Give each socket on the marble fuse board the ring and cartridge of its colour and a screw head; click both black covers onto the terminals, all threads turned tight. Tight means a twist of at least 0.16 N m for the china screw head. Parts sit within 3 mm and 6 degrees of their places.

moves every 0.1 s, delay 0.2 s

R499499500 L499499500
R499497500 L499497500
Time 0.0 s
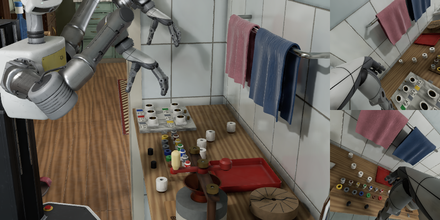C520 R481609594500600500598500483104t509490633i525612635m507613635r489613631e420591526 L493592704500600500402500517104t509510633i525388635m506387635r489387631e417537783

R499491500e501493500 L499491500e501492499
R499484500e501485500 L499484501e501483499
R498478501e501479500 L498478501e501478499
R498473501e501477501 L498473500e501477498
R499474500e501478501 L499474500e501478498
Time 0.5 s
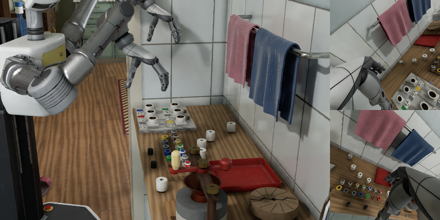C520 R481602594500600500598500483104t509490633i525612635m507613635r489613631e420585526 L493586705500600500402500517104t509510633i525388635m506387635r489387631e416531783

R499478500e501481501 L499478500e501479498
R499481500e501482500 L499481500e501480498
R499482500e501482500 L499481500e502480499
R499479500e501481500 L498479500e502479499
R499478501e501479500 L498478500e501478499
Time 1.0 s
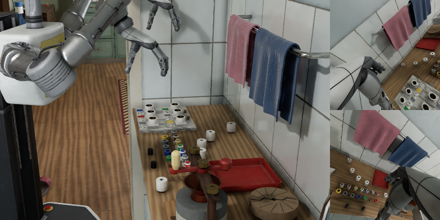C520 R481591594500600500598500483104t509490633i525612635m507613635r489613631e421575527 L493575704500600500402500517104t509510633i525388635m506387635r489387631e416522783

R498479501e501480500 L499479501e501478498
R498484500e500483499 L499484501e502480499
R499491500e500490499 L499491500e503487499
hold
hold
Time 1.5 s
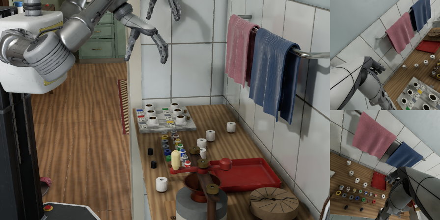C520 R480581594500600500598500483104t509490633i525612635m507613635r489613631e420564526 L493564704500600500402500517104t509510633i525388635m506387635r489387631e416511783

hold
hold
hold
B500497501
B501489503
B502477506
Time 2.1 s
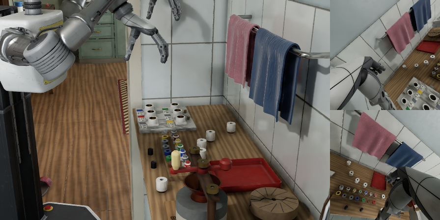C520 R481581594500600500598500483104t509490633i525612635m507613635r489613631e420564526 L493564704500600500402500517104t509510633i525388635m506387635r489387631e417510783

B502466508
B503457510
B504448513
B504442515
B504438515
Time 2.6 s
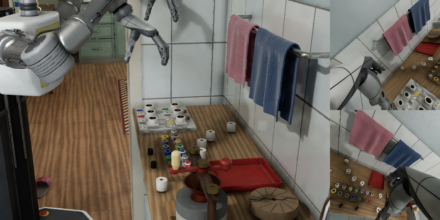C520 R481581583500600499599500485104t509490633i525612635m507613635r489613631e422564513 L491565694500600500401500515104t509510633i525388635m506387635r489387631e412510770

B505436516
B505436516
B504437516
B504441515
B504446513
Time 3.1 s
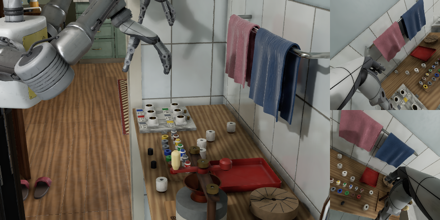C520 R483581556500600500600500491104t509490633i525612635m507613635r489613631e429564484 L486564668500600500400500509104t509510633i525388635m506387635r489387631e403510740

B503453511
B503463509
B502473507
B501484504
hold
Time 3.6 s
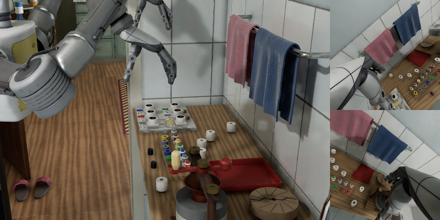C520 R485581534500600500600500496104t509490633i525612635m507613635r489613631e435564460 L484564645500600500400500504104t509510633i525388635m506387635r489387631e397510714

hold
hold
hold
hold
hold
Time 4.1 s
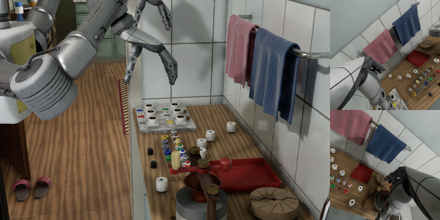C520 R486581532500600500600500497104t509490633i525612635m507613635r489613631e436564456 L483565644500600500400500504104t509510633i525388635m506387635r489387631e396510711

hold
hold
hold
Li499500500m500503500
Li497500500m499521497r499514501
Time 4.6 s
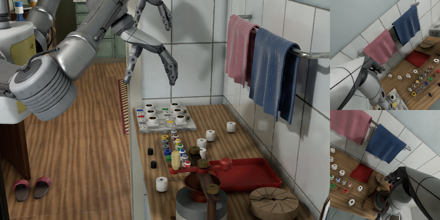C520 R486581532500600500600500496104t509490633i525612635m507613635r489613631e436564456 L483564643500600500400500504104t509510633i525388635m506387635r489387631e396510710

Li494500500m499551481r499542493
Li493500500m500557455r500564464
Lm501537452r501549446
Lm501512469r502522456
hold
